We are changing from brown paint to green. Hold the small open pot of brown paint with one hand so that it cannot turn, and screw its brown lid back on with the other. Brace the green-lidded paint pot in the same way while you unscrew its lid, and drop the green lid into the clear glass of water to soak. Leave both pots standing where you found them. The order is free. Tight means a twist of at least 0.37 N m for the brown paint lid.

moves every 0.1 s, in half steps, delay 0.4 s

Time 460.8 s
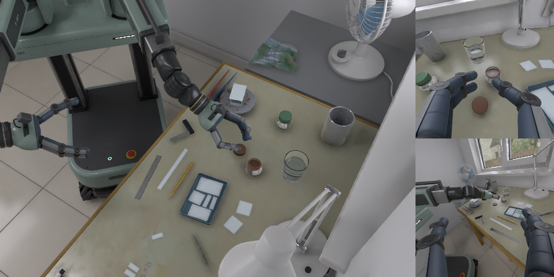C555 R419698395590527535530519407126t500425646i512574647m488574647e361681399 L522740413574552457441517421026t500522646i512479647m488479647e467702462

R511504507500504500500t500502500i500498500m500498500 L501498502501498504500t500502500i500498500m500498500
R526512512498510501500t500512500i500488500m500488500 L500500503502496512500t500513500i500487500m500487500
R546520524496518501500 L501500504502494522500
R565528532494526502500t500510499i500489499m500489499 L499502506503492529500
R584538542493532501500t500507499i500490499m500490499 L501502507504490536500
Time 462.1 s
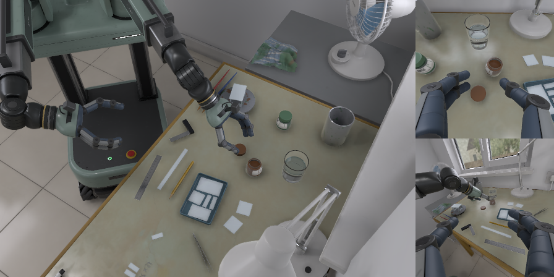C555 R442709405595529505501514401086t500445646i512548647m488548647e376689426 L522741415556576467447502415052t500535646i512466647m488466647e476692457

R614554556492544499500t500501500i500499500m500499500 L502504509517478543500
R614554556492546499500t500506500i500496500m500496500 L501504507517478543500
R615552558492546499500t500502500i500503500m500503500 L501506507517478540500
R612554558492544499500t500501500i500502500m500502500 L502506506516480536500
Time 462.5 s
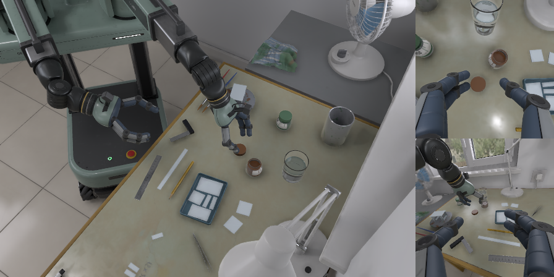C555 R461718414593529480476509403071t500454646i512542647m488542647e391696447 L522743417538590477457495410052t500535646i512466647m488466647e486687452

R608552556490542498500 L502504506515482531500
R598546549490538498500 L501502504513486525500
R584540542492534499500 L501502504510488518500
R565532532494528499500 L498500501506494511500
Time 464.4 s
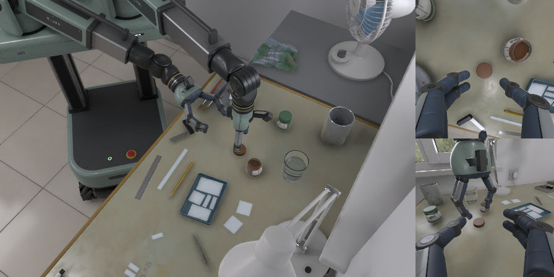C555 R502738432568523430428500430065t500458646i512540647m488540647e439716484 L522745420500600500480500402052t500535646i512466647m488466647e507684440

L499522498
L499538498503498500500
L499548498
L499550498
L499544498
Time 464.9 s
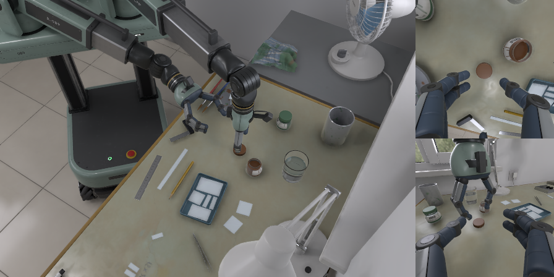C555 R502737432568523430428500430065t500458646i512540647m488540647e439716484 L522746420500600500480500402052t500535646i512466647m488466647e506684440

L499534498
L499522498
L499512498
L500504500
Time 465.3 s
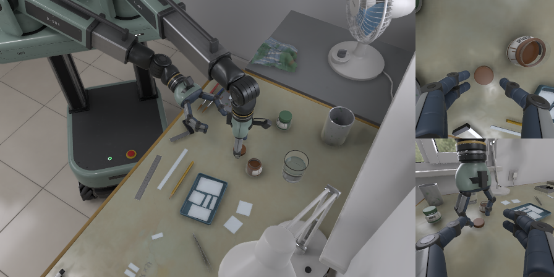C555 R502737432568523430428500430065t500458646i512540647m488540647e439716484 L522753419500600501481501402052t500535646i512466647m488466647e507690439

hold
hold
L498500501503500500500t500495500i500505500m500505500
hold
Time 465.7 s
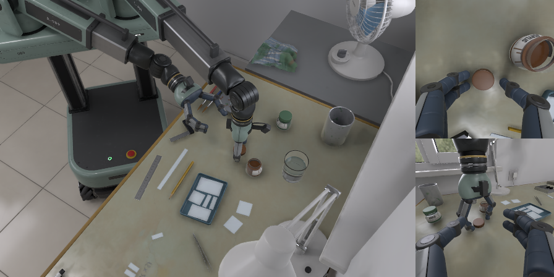C555 R502737432568523430428500430065t500458646i512540647m488540647e439716484 L522757419500600501481501402052t500535646i512466647m488466647e507694438

Li500505500m500505500
L500502500t500495500i500505500m500505500
Lt500495500i500505500m500505500
Lt500495500i500505500m500505500
Lt500494500i500505500m500505500
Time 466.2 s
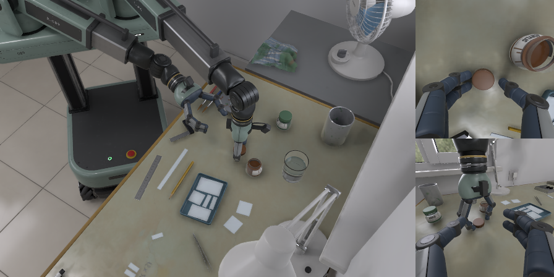C555 R502737432568523430428500430065t500458646i512540647m488540647e439716484 L522757419500600501481501402046t500533646i512470647m488470647e507694438

Li500505500m500505500
Lt500497500i500502500m500505500
Lt500498500m500501500
Lt500495499i500503499m500502499
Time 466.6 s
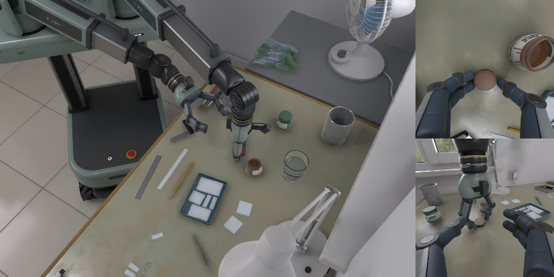C555 R502737432568523430428500430065t500458646i512540647m488540647e439716484 L522757419500600501481501402037t500530646i512475647m488475647e507694438

Lt500491497i500506498m500504498
Lt500488497i500508498m500507498
Lt500489497
hold
hold
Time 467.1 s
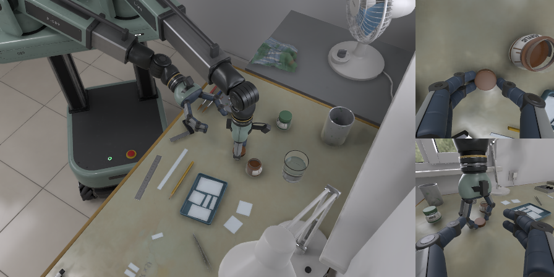C555 R502737432568523430428500430065t500458646i512540647m488540647e439716484 L522757419500600501481501402035t500529646i512477647m488478647e507694438

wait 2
L498496501
L498484501
L500464500
L499442498
R502500496 L505430491
R511506488 L512426477499502498500
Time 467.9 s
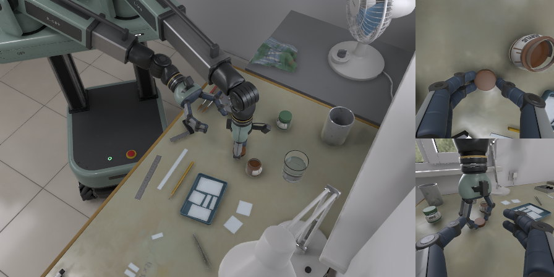C555 R502737432568523430428500430065t500458646i512540647m488540647e439716484 L522757419500600501481501402032t500527645i512477647m488479646e507694438

R524514475 L522434458
R538524461 L530448442497504500500
R550532448 L536468434
R563540435 L536486431497504500500
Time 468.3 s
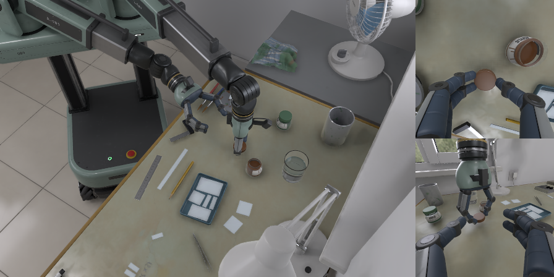C555 R502737432568523430428500430065t500458646i512540647m488540647e439716484 L522750419500600502481502402032t500527645i512477647m488478646e507688438

R566542432 L533500439
R563540435 L525508451
R552532447 L517508468
R537524459
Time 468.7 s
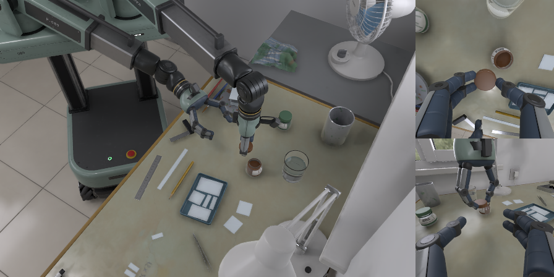C555 R508741427568523430428500430065t500458646i512540647m488540647e444719479 L527741411500600501479501402032t500527645i512477647m488478646e511680431

R524514472
hold
hold
hold
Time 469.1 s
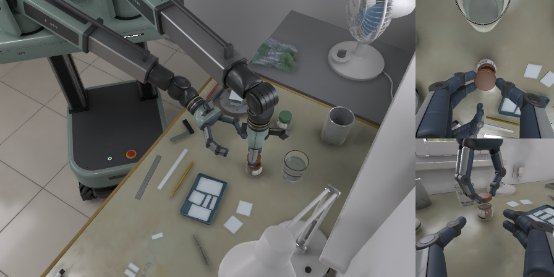C555 R518748416568523430428500430065t500458646i512540647m488540647e455725470 L531742402500600500478500402032t500527645i512477647m488478646e516681422

hold
hold
hold
R498498501
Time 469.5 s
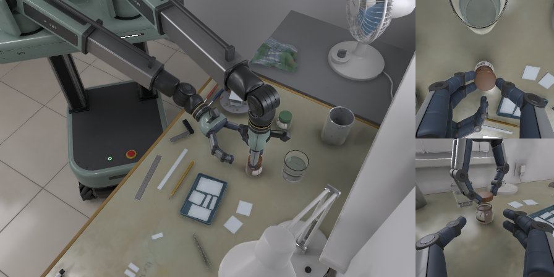C555 R521750413568523430428500430065t500458646i512540647m488540647e458727466 L532742402500600500478500402032t500527645i512477647m488478646e517681422

R500498503 L497496500
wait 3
R506502492 L498502501
R514508483 L500506503
R526516468502502499500 L500510503
R534520459 L501510502
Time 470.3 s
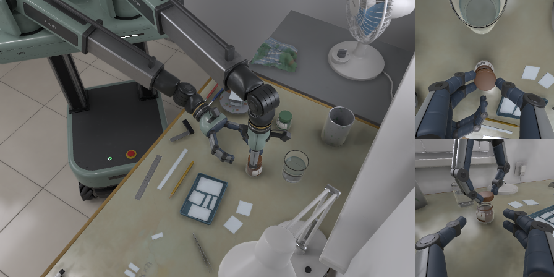C555 R521750413568523430428500430065t500458646i512540647m488540647e459727467 L532742402500600500478500402032t500527645i512477647m488478646e516681422

R537522457 L500512500
R535520461 L499512498
R527516467 L497512500
R521512475 L497508500
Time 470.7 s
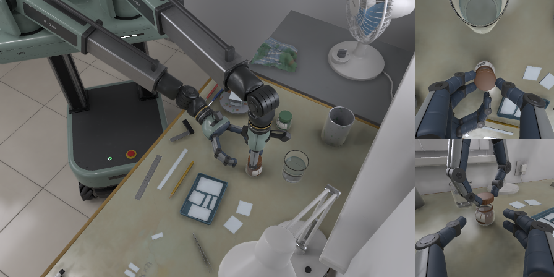C555 R524752410568523430428500431065t500458646i512540647m488540647e461729465 L532743402500600500478500402032t500527645i512477647m488478646e517682422

R513508484
Lt500491498i500509497
L498500501
hold
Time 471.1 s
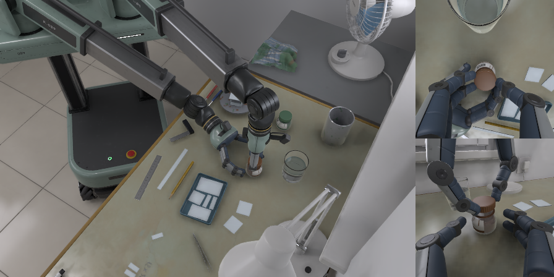C555 R530755404567523430428500431065t500458646i512540647m488540647e467732459 L532746402500600500478500402032t500527645i512477647m488478646e517684422

hold
hold
hold
hold
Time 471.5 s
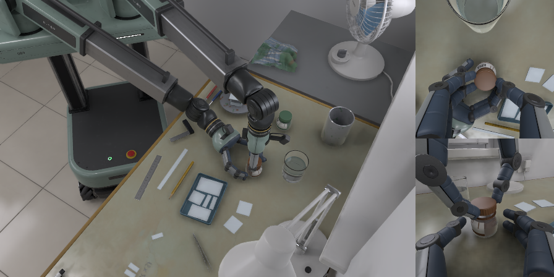C555 R531756402567523430428500431065t500458646i512540647m488540647e469733457 L532746402501600500478500402032t500528645i512477646m488479646e517684422

Rt500505500i500495500m500495500 L500502500t500493499i500506499m500504499
L500504500t500498500i500502500m500502500
Rt500505500i500495500m500495500 Lt500501500i500499500m500499500
Rt500505500i500495500m500495500 Lt500503500i500497500m500497500
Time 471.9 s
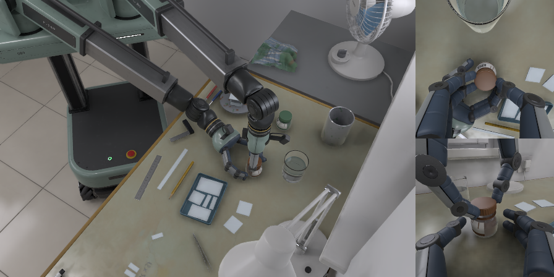C555 R531756403567523430428500431065t500458646i512540647m488540647e469733457 L532746402500600500478500402032t500528646i512478646m488479646e517684422

Rt500505500i500495500m500495500 Li500497500m500496500
Rt500505500i500495500m500495500
Rt500505500i500495500m500495500 Lt500499500i500497500m500496500
Rt500505500i500495500m500495500 Lm500496500
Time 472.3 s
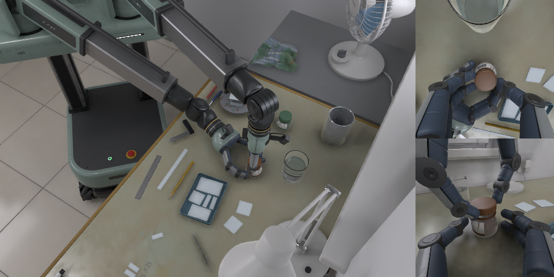C555 R531756403567523430428500431056t500463646i512536647m488536647e469733457 L532746402500600500478500402035t500529646i512477647m488478647e517685422

Rt500502500i500495500m500495500 Li500498500m500497500
Rt500500499i500495500m500500499
Ri500495500 L497498500
Rt500508498i500497499m500495499
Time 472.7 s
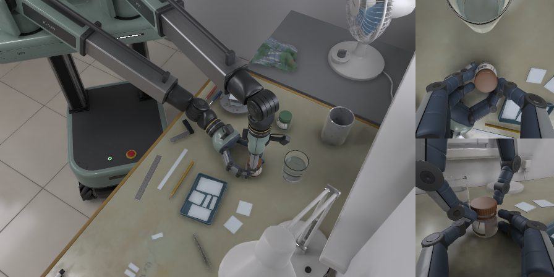C555 R531756403567523430428500431045t500468646i512530647m488531647e469733457 L532747402500600500478500402040t500531646i512473647m488474647e517685422

Rt500522494i500488496m500485497
Rt500532488i500479492m500476493
Rt500534486i500475491m500474492 Lt500494500i500505500m500505500
Rm500474492
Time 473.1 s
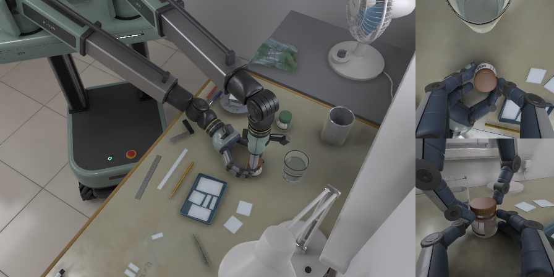C555 R531756403567523430428500431044t500468645i512526647m488530646e469733457 L532747402500600500478500402041t500530646i512472647m488472647e517685422

Ri500475491 Lt500499500i500505500m500505500
Li500505500m500505500
Li500501500m500505500
Lm500505500
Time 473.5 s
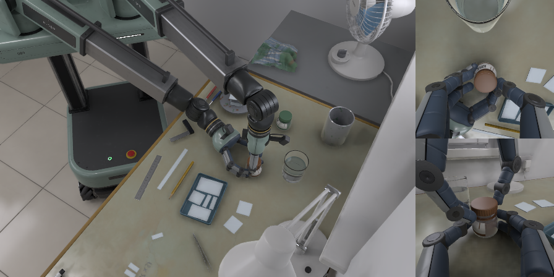C555 R531756403567523430428500431039t500471645i512526646m488529646e469733457 L532747402500600500478500402037t500528646i512474647m488474647e517685422

Lt500489497i500507498m500505498
Lt500476492i500516495m500514495
Lt500473490i500518494m500517494
Li500518493m500518493
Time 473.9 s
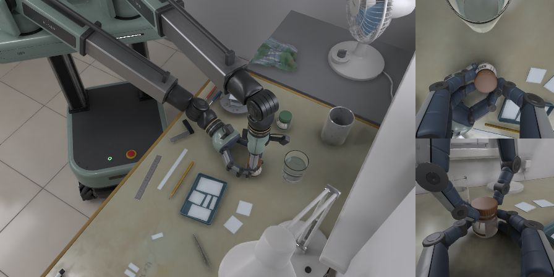C555 R531756403567523430428500431039t500471645i512526646m488529646e469733457 L532747402500600500478500402035t500530646i512477647m488478647e517685422

Lt500475490i500519493m500519493
Lt500474490i500520493
L500498500500506500500
L500498500500526500500t500473489m500520492
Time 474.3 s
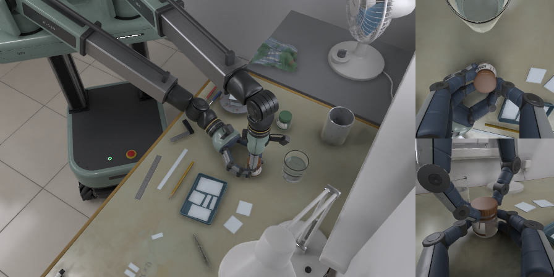C555 R531756403567523430428500431039t500471645i512526646m488529646e469733457 L532747402500600500478500402030t500526645i512479646m488479647e517685422

L498498501500552500500i500521492
L498498501500582500500t500472488m500521492
L497498503500606500500t500471488i500522492
L497498503500624500500t500470487i500523491m500522491
